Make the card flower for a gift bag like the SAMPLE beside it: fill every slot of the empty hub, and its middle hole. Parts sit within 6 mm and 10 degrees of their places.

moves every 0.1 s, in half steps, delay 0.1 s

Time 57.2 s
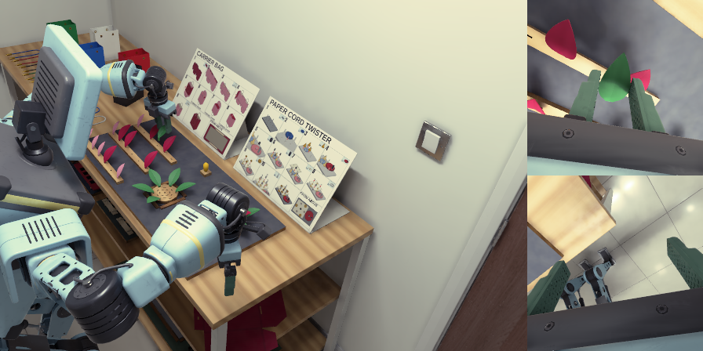C537 R494718435500600500526500403110e445674377 L427742621507599512588500453033e345697613

L513498440498400501500
L513500437500400500500
L514500435500398500500e542478476
L512500433500396500500e539480476
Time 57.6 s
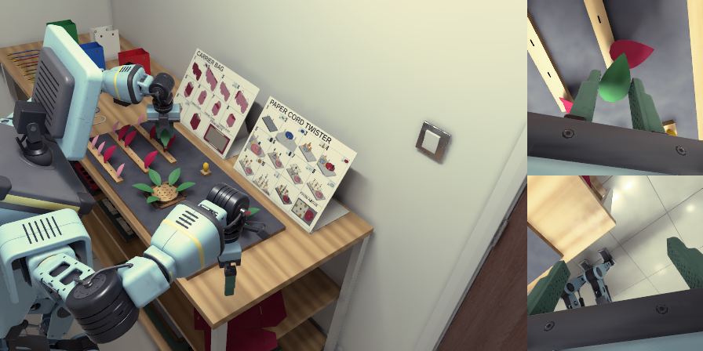C537 R494718435500600500526500403110e445675377 L430741607497599514597500524033e354694609

L514500432500392500500e541486474
L516502431497392500500e539492476
L517500429497392500500e537490475
L517500429500392500500
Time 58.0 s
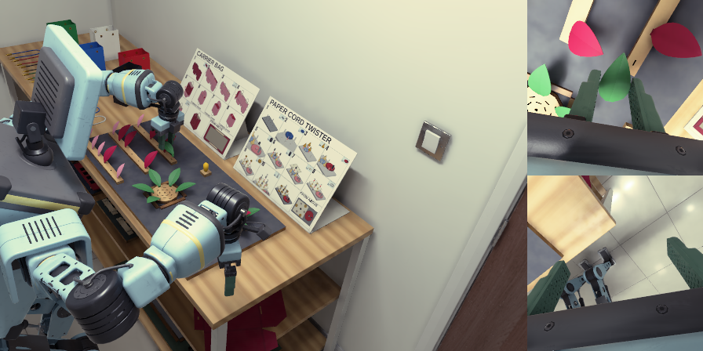C537 R494718435500600500526500403110e445674377 L433741593487599507552500586033e363690604

L517500429500392500500
L517500429498392501500
L517500429498392501500
L519500428498392501500
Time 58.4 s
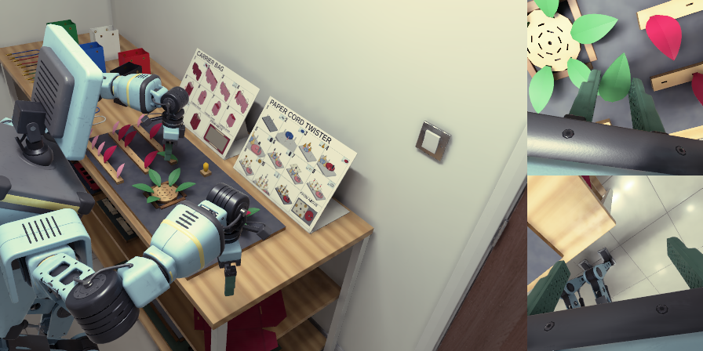C537 R494718435500600500526500403110e445674377 L437741577485599496475500597033e369689599

L520500430500392500500e511486486
L521500431499394498500e509478485
L520498432497396500500
L521500434497396500500
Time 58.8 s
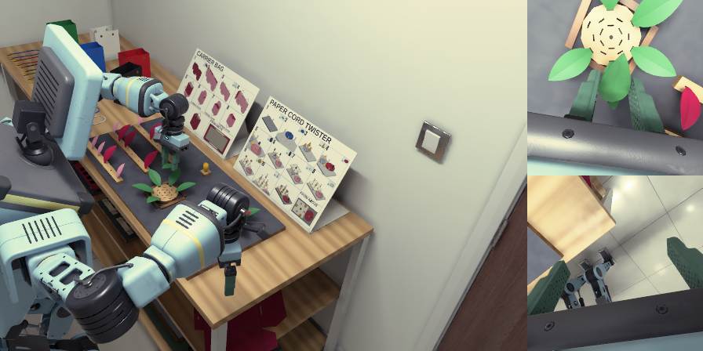C537 R494718435500600500526500403110e445674377 L441741562493599487414500551033e372686596

L522504435498396501500
L521508437498398501500
L521524437499400498500
L520540445499408498500e517478470
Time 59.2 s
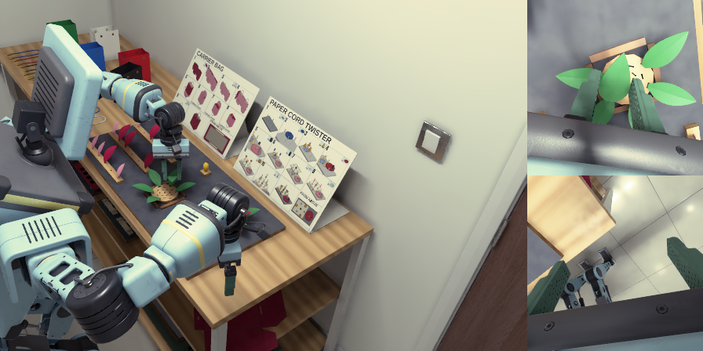C537 R494718435500600500526500403110e445674377 L446742548504599485403500478033e374681592

L514540460497432500500e517484473
L508528475498458501500
L502514490500480500500
hold
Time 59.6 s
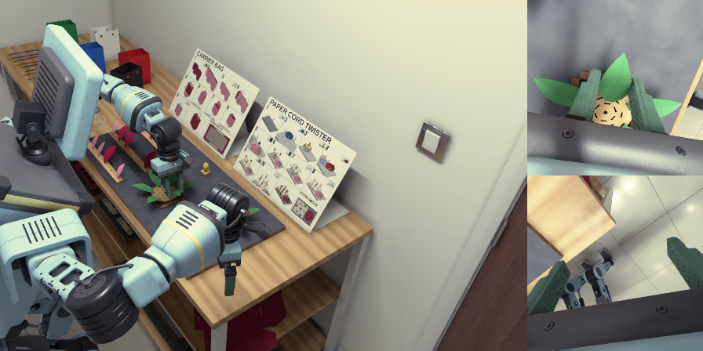C537 R494718435500600500526500403110e445674377 L448750540510599488421500438033e377678587

hold
hold
hold
L501506502
L501510502
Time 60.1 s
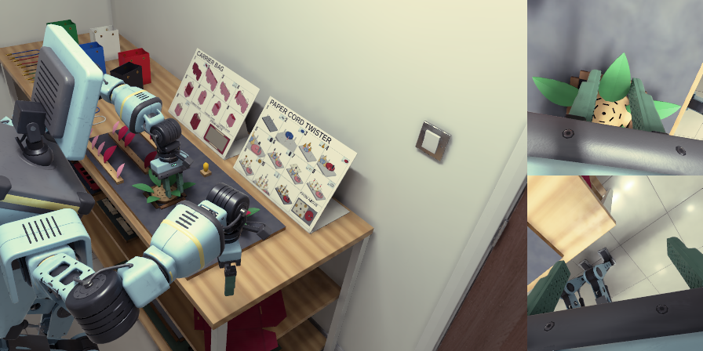C537 R494718435500600500526500403110e445674377 L448750541510599488422500437033e377678587

L500512503
L500508500
L500506500
L502506499
